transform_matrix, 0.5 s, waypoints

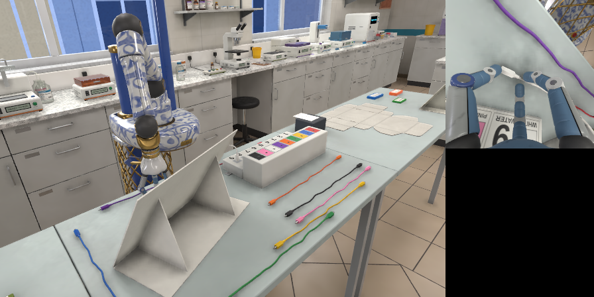R 390 -207 23, -1 2 -100, -15 99 2, 33, tips 0 -43 147, 13 8 147, -13 8 147. Base. Camera 1216 -590 593, -69 58 -42, 66 75 -4
matrix: -0.989 -0.151 -0.007 0.390 -0.151 0.988 0.017 -0.207 0.004 0.018 -1.000 0.023; gripper: 0.033; thumb: 0.000 -0.043 0.147; index: 0.013 0.008 0.147; middle: -0.013 0.008 0.147
base: 0.000 0.000 0.000

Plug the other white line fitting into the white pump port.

matrix: -0.989 -0.151 -0.007 0.389 -0.151 0.988 0.017 -0.207 0.004 0.018 -1.000 0.017; gripper: 0.032; thumb: 0.000 -0.041 0.147; index: 0.013 0.007 0.147; middle: -0.014 0.008 0.147
